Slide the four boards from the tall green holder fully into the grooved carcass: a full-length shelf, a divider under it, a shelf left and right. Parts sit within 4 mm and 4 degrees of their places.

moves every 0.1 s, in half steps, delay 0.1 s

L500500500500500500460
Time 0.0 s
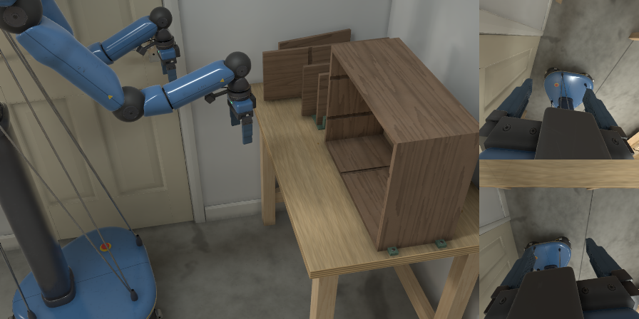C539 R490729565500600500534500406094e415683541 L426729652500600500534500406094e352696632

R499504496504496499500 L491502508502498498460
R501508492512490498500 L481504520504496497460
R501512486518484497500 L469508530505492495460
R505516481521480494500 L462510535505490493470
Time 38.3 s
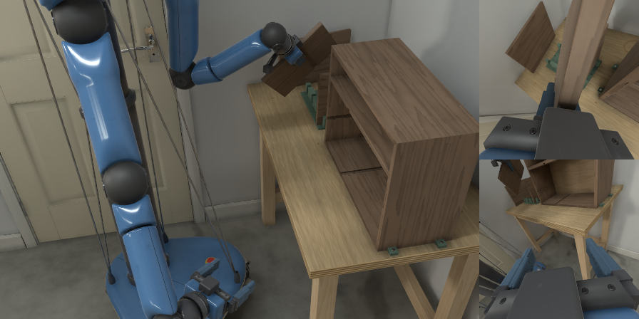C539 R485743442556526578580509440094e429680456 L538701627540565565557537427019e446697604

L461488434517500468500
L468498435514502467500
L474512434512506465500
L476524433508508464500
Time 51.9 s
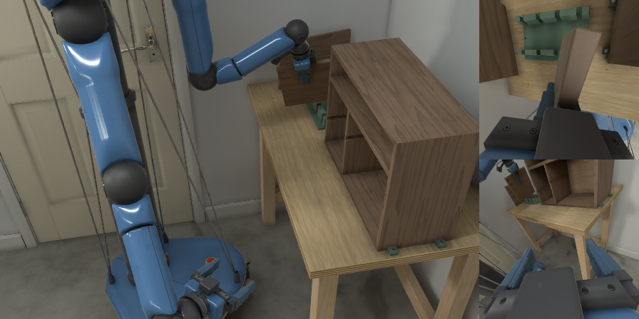C539 R485743442556526578580509440094e429680455 L544726635519591537499537407019e462698603

L440512430527524501500
L447512432527524501500
L452514438526526499500
L455512443526526497500
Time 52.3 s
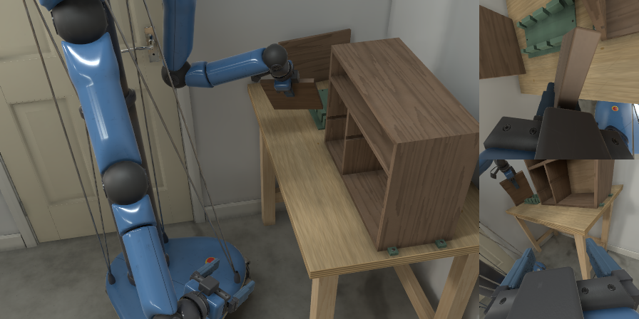C539 R485743442556526578580509440094e429680456 L531729620527581551483557419019e440696605

L460508450525524493500
L466508457525524493500
L470510467523526492500
L475512472523526490500
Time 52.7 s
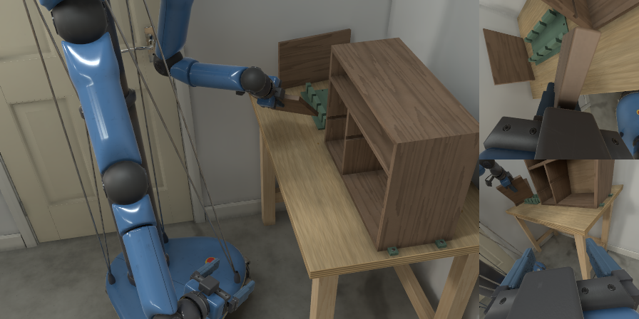C539 R485743442556526578580509440094e429680456 L523731610542569560472572437019e433693618

L480516479524524487500
L483518483522524486500
L488522488522526486500
L492528489521526484500
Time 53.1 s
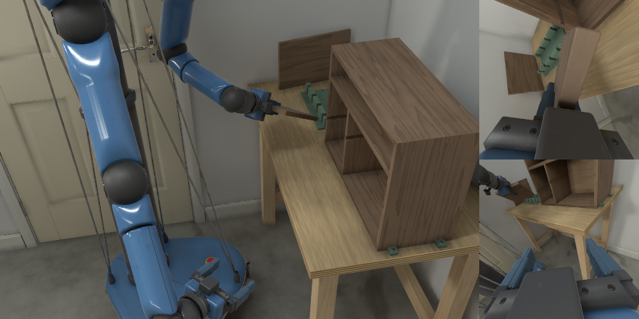C539 R485743442556526578580509440094e429680456 L519735605560553560469584456019e435690631

L498532490521526484500
L502532487519526484500
L503530481519526484500
L505526473517526483500
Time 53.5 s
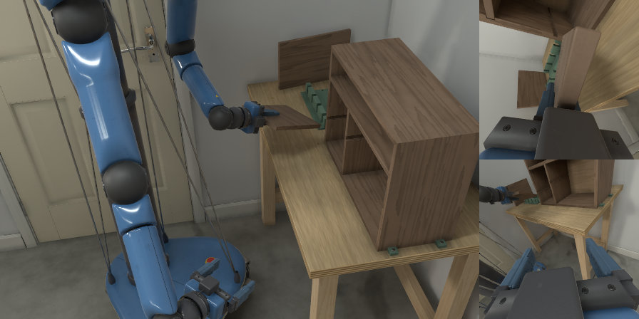C539 R485743442556526578580509440094e429680456 L519742603577536553473593476019e441689638

L508522464515526481500
L507516460515526481500
L506512454513528481500
L505508448511528480500
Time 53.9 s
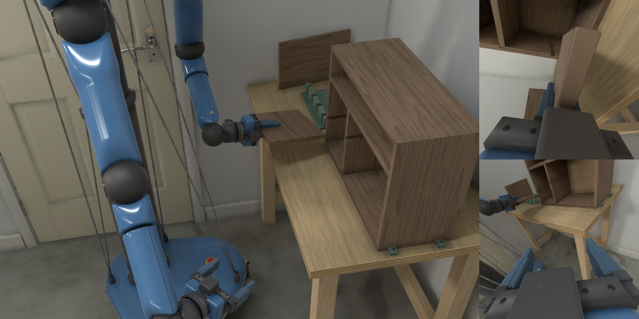C539 R485743442556526578580509440094e429680456 L520747595590518539484598492019e449691636

L506506444508528478500
L510504445507528480500
L525502459504522487500
L541500478502512491500
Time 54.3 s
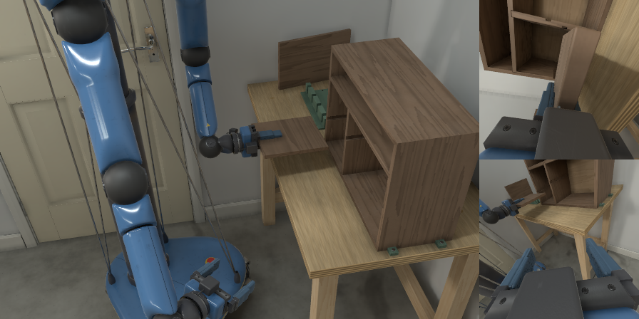C539 R485743442556526578580509440094e429680456 L523748583598503519497600499019e454693631

L544498496
L538498505
L521498506500500498500
hold
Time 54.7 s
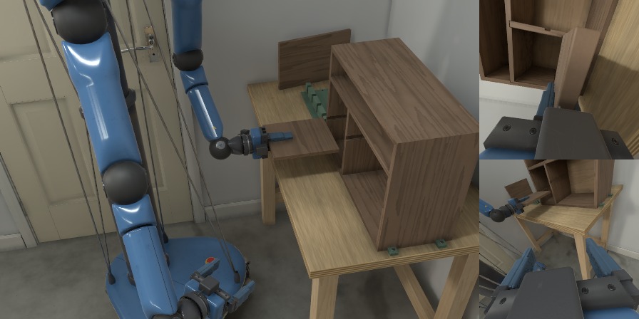C539 R485743442556526578580509440094e429680456 L531749582599500515500600500019e448694626

hold
L500496502
hold
hold
hold
